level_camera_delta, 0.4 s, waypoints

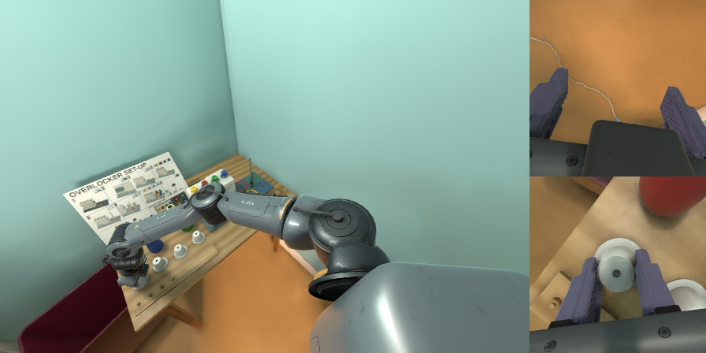R -499 762 221, -34 94 -2, -5 0 100, 35. L -302 793 -54, 0 100 0, 7 0 100, 94. Base. Head -86 44. Camera 802, 0 69 72, 100 0 0

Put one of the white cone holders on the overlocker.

R511421517500501500466 L500500500 B500500500
